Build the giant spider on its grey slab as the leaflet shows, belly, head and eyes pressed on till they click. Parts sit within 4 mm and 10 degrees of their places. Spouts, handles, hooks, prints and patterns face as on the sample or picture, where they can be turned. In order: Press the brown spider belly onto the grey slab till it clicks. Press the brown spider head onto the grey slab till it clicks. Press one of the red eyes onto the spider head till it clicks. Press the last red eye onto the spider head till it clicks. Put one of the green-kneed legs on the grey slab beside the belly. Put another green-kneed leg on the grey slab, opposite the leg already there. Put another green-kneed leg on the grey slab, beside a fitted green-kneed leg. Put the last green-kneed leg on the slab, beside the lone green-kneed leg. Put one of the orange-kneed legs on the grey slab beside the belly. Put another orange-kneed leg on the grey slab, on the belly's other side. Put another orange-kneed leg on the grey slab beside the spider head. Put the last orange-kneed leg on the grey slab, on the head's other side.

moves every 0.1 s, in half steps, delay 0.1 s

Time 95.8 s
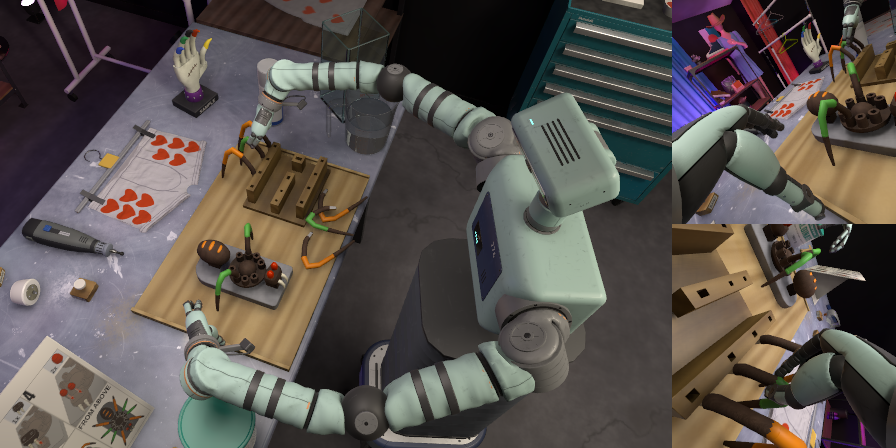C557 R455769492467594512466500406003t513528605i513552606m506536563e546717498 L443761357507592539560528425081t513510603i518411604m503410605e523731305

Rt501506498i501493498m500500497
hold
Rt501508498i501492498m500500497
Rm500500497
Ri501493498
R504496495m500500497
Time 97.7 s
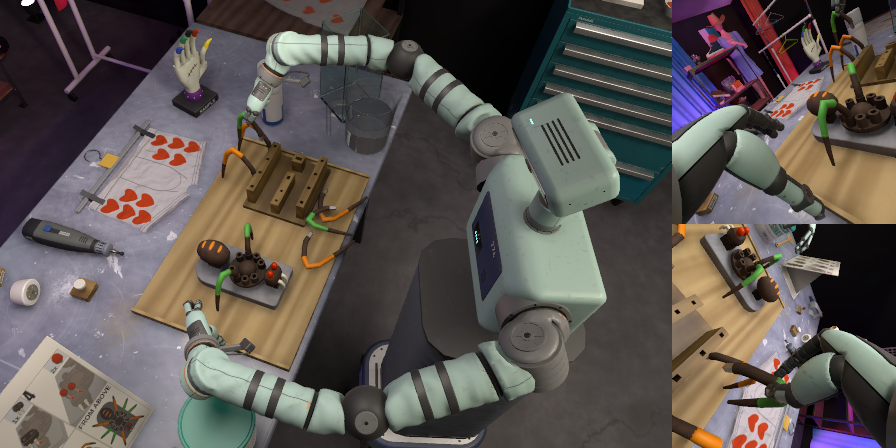C557 R456738486468593518452501412002t513529605i513550606m506538554e551702502 L443761357507592539560528425081t513510603i518411604m503410605e523731305

R511440422501550502500
R511456414501556502500e493442481
R511472409501558502500
R509484409503560503500
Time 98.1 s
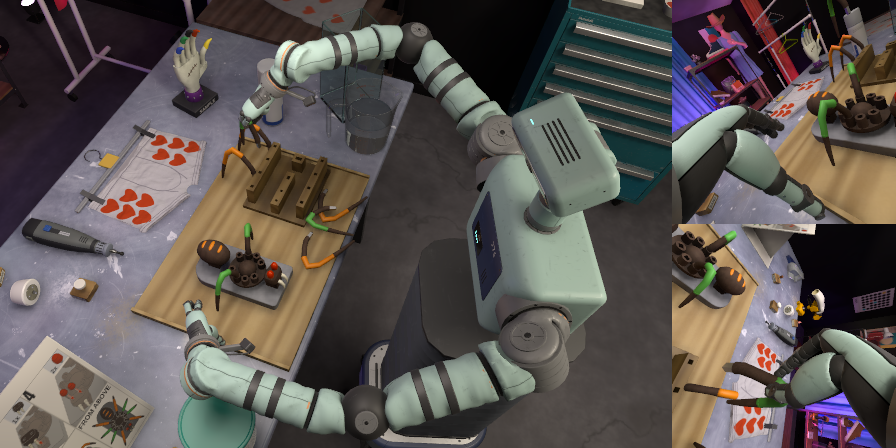C557 R458727469476592531422501437002t513529605i513550606m506538554e553689502 L443761357507592539560528425081t513510603i518411604m503410605e523731305

R509494409503560503500
R508500411503560503500
R508504411504560501500
R508508412504560501500
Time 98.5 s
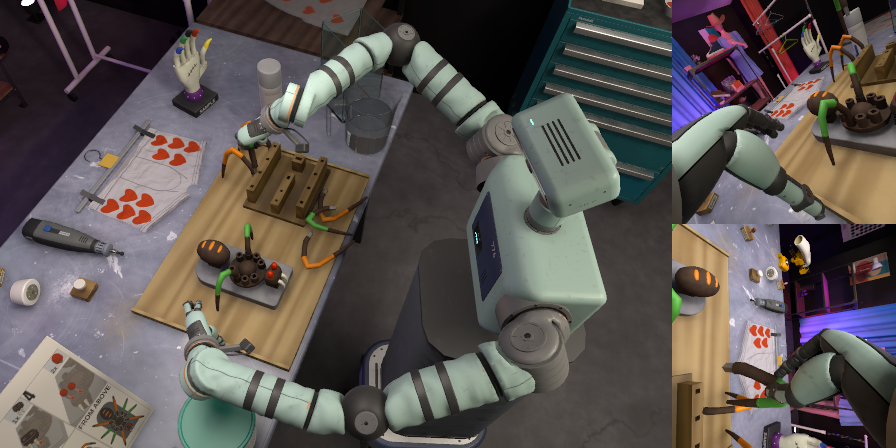C557 R460727449491590542402501478002t513529605i513550606m506538554e543681489 L443761357507592539560528425081t513510603i518411604m503410605e523731305

R510512413504560501500
R510518413504558499500
R511530416504556499500
R509542421504554499500
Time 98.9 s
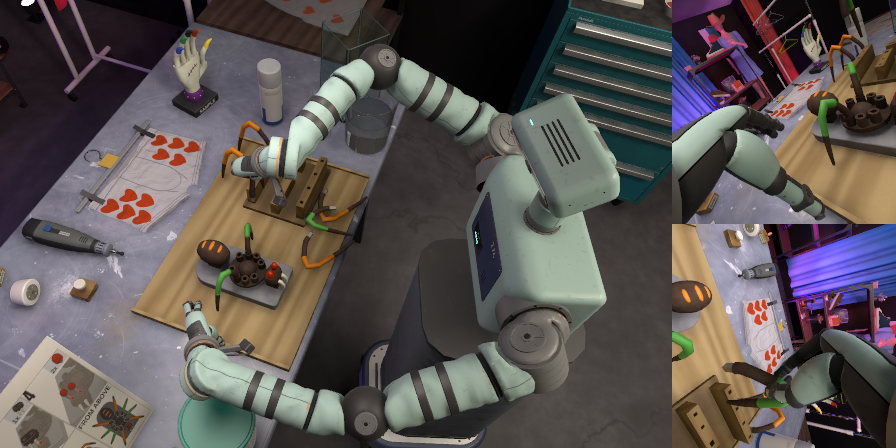C557 R462730432509589544402501518002t513529605i513550606m506538554e530677465 L443761357507592539560528425081t513510603i518411604m503410605e523731305

R508556433502548499500
R509568444502540501500
R508578461502528501500
R506582475500518500500
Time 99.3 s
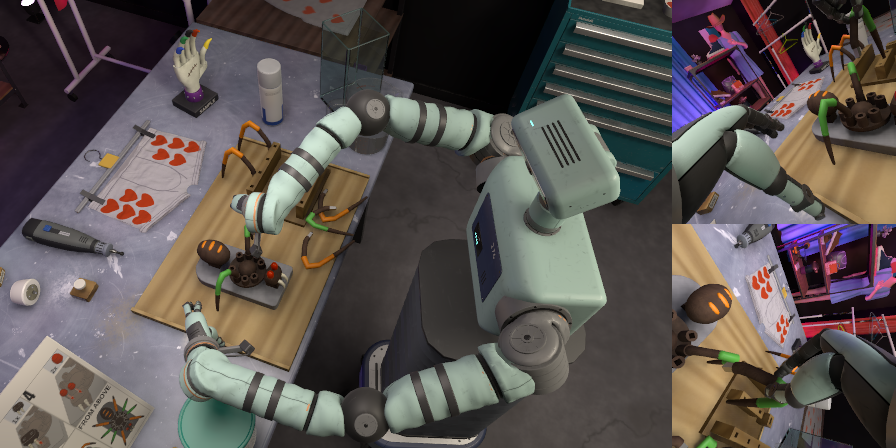C557 R464745415527588540416501555002t513529605i513550606m506538554e524684439 L443761356507592540560528425081t513510603i518411604m503410605e523731305

R505574489500510500500
R505558497500504500500
R504530501
R504506501
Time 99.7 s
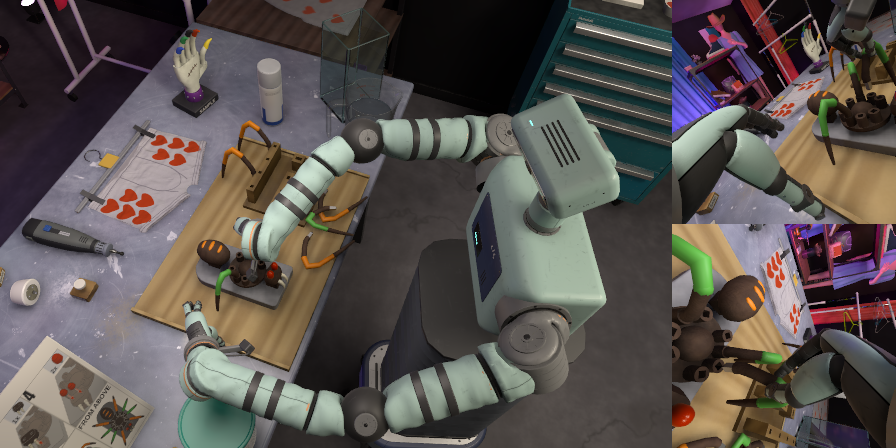C557 R465760412531587538420501561002t513529605i513550606m506538554e522696431 L443761357507592539560528425081t513510603i518411604m503410605e523731304

hold
hold
hold
hold
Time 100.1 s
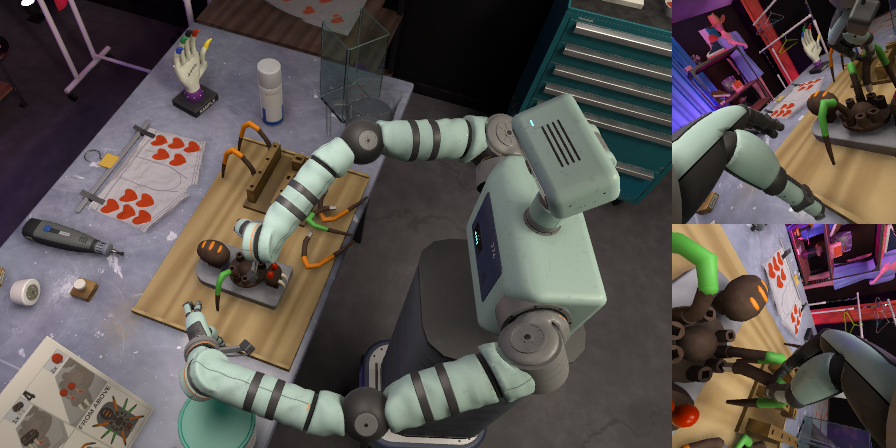C557 R465761412530587538420501560002t513529605i513550606m506538554e522696431 L443761356507592540560528425081t513510603i518411604m503410605e523731304

R503496505
R502498507
hold
hold
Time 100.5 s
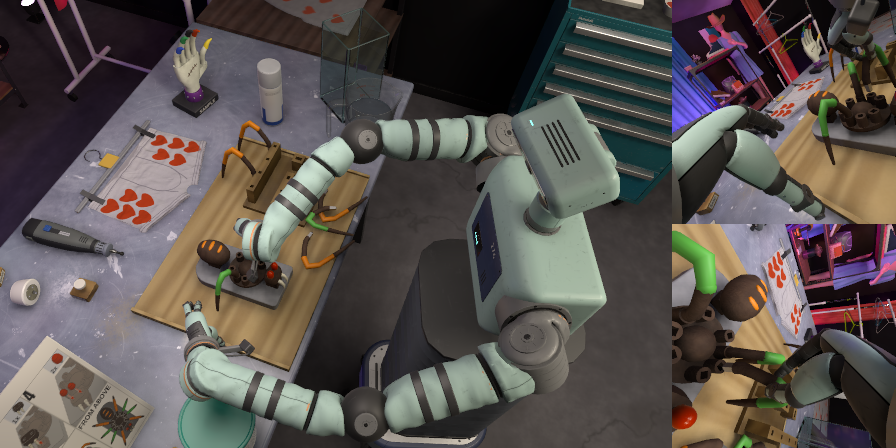C557 R464761413530587538420501560002t513529605i513550606m506538554e522696431 L443761357507592540560528425081t513510603i518411604m503410605e523731305

R503496503
hold
R503498503
R505502506
R505506506
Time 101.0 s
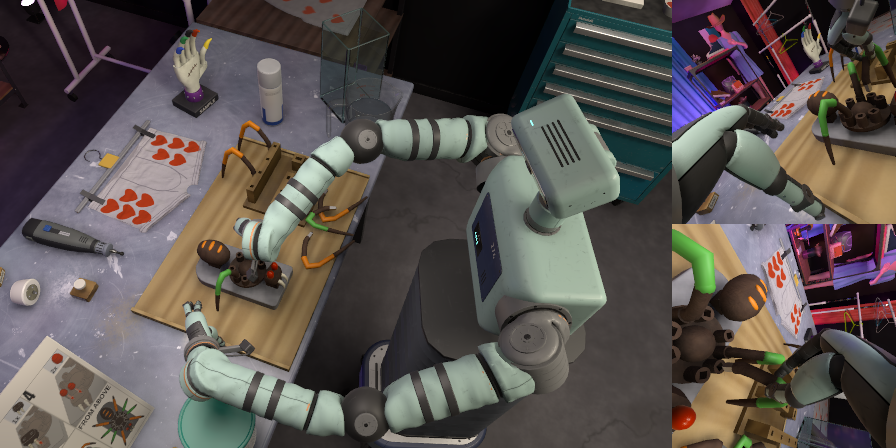C557 R464761413530587538420501560002t513529605i513550606m506538554e522696431 L443761357507592540560528425081t513510603i518411604m503410605e523731304

R503504503
R504504501
R504508501
R503508503
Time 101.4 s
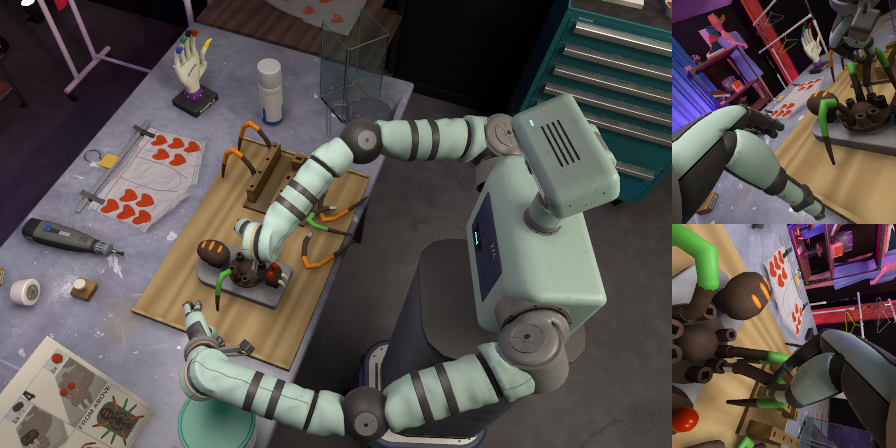C557 R464763413530587538420501560002t513529605i513550606m506538554e522697431 L443761357507592539560528425081t513510603i518411604m503410605e523731305

hold
hold
R504500499
R505502497t501514495i502487495
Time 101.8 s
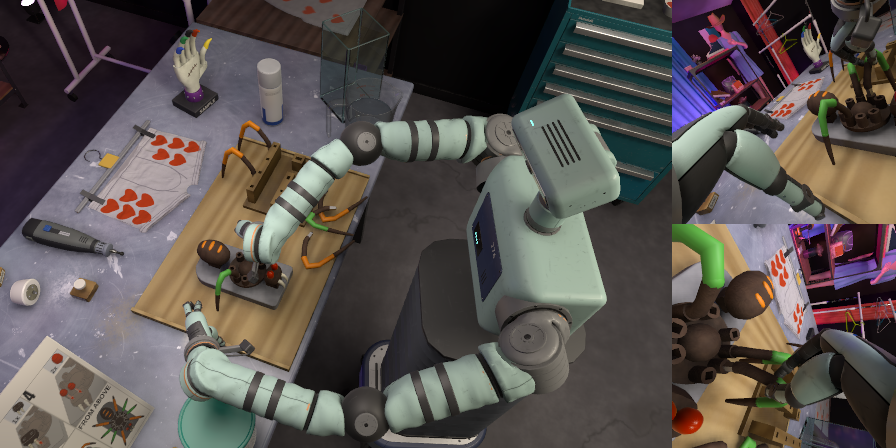C557 R465764414530587538420501560002t513529605i513550606m506538554e522698431 L443761357507592540560528425081t513510603i518411604m503410605e523731305

R504506499t503522491i504479491
R502510499t504526488i505476488
R502514499i505476488m500500499
R502518501
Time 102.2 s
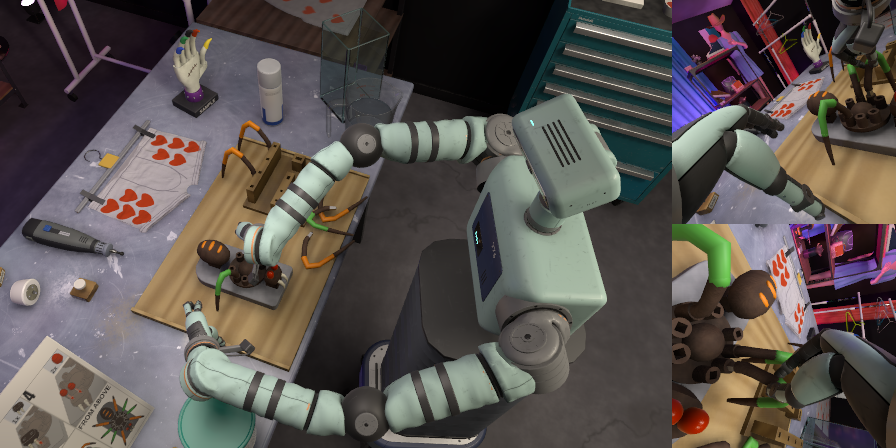C557 R465766413530587538420501560001t512530604i513550605m506538554e522699430 L443761357507592539560528425081t513510603i518411604m503410605e523731305

R502518501
R502514501
R504508501
R504504499
